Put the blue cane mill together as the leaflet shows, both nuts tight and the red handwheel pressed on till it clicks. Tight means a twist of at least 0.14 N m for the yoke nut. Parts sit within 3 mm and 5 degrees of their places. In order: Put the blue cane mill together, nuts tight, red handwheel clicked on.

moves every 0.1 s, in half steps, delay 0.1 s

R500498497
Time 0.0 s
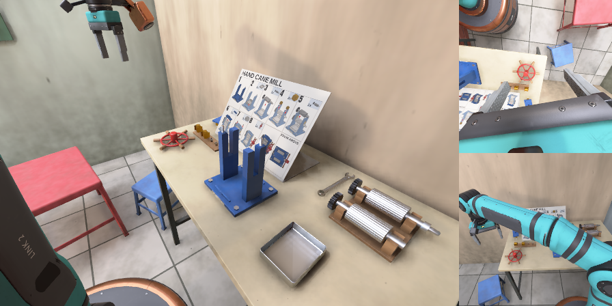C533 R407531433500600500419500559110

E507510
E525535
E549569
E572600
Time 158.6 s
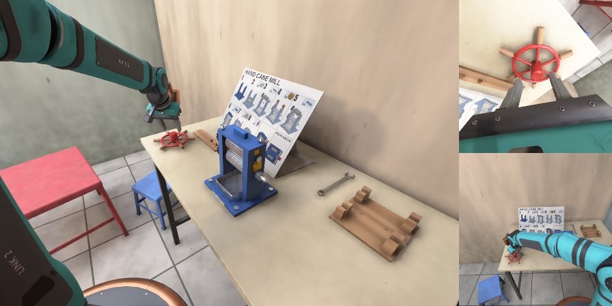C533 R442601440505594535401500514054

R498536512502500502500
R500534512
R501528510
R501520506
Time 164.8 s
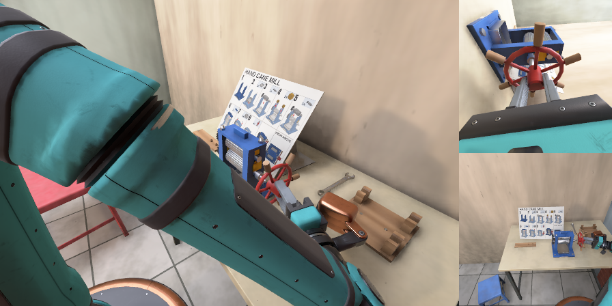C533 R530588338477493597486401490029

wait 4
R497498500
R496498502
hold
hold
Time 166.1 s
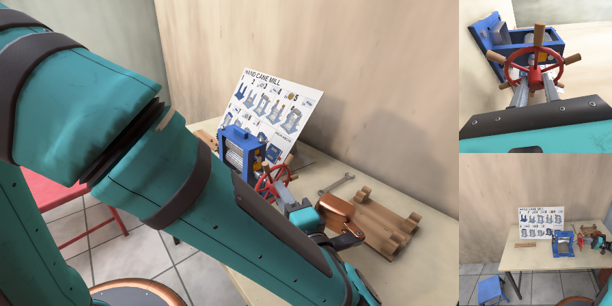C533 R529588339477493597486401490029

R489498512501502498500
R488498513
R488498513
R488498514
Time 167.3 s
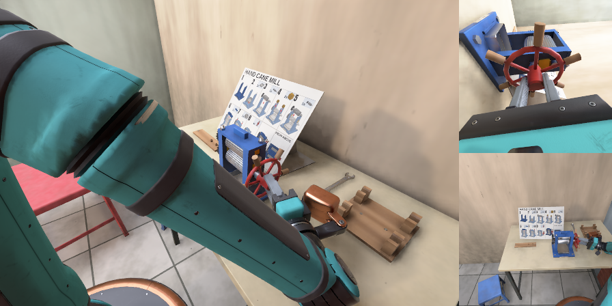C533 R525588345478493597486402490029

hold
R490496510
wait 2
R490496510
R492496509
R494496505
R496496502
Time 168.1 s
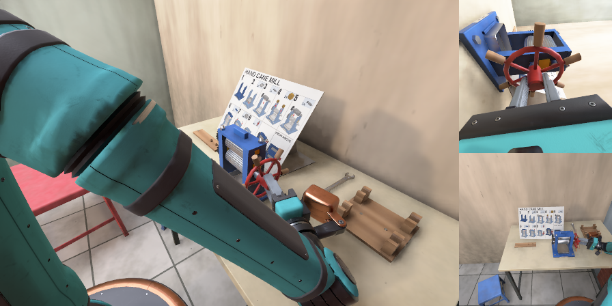C533 R525588345478493597485402490029

R498496499
R501496496
R502496494
hold
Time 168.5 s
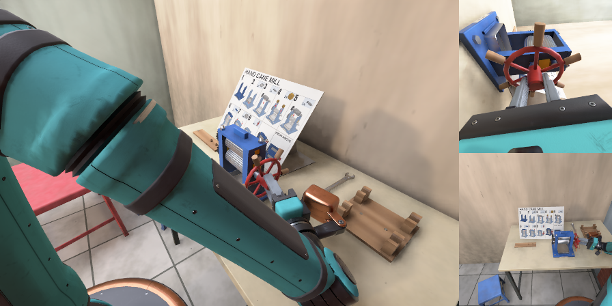C533 R525588345478493597485402490029

hold
R502498494500498500529
hold
hold
hold
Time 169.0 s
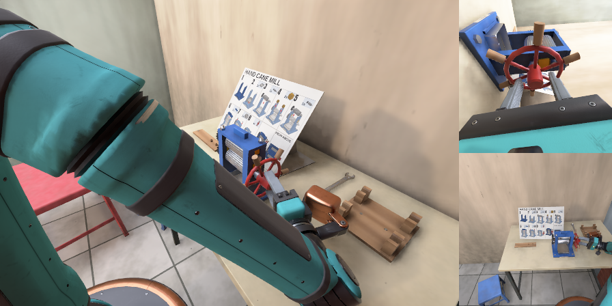C533 R526588344478493597486402490058

hold
R498498492
R502498480
R507498461498500499500
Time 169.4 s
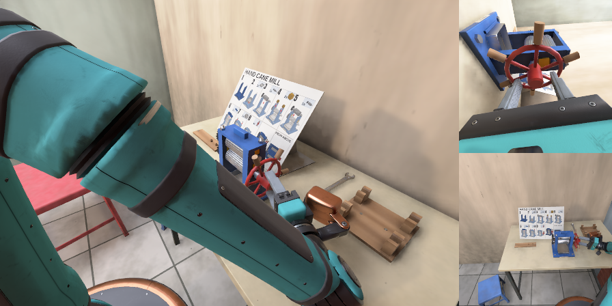C533 R526588343478493597486402490058

R509494448494500498500
R511478447479500495500
R510458457463500492500
R509440469449500487500
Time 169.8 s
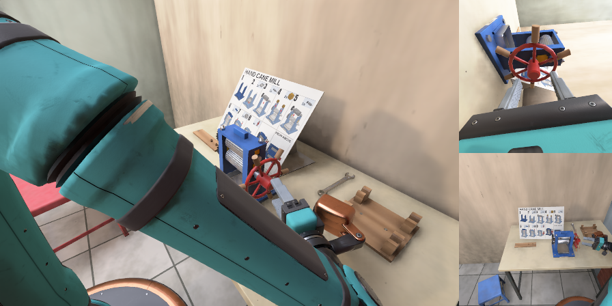C533 R528586334477504597484401501058

R509434478443500485500
R508444485452500488500
R505460490465500490500
R501480496
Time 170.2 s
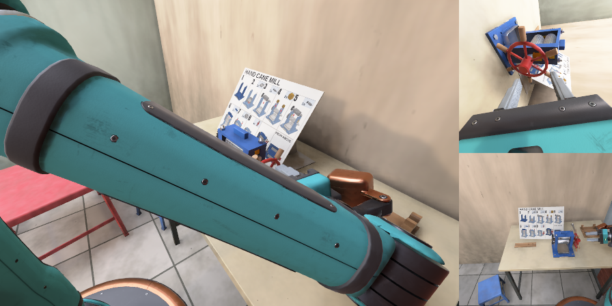C533 R530575331479536591476408531058

R500490497492500497500
hold
hold
hold
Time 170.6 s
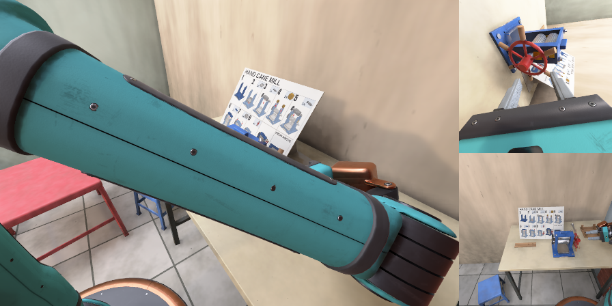C533 R530575331479538590475409533058

hold
hold
hold
hold
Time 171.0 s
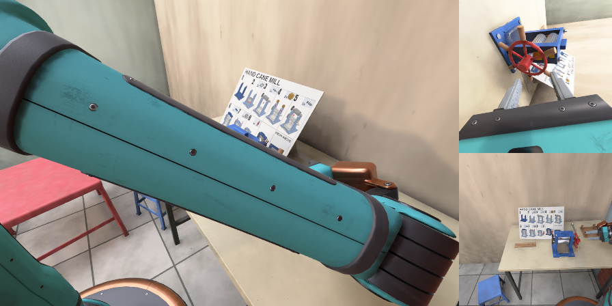C533 R530575331479538590475409533058

hold
hold
hold
hold
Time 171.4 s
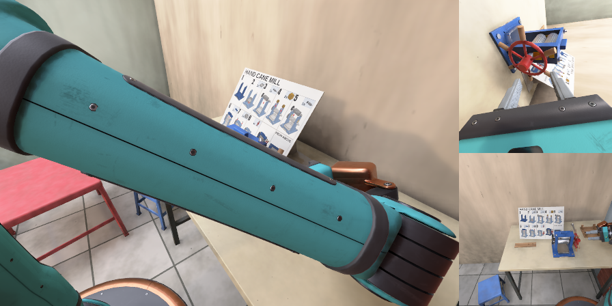C533 R530575331479538590475409533058

done
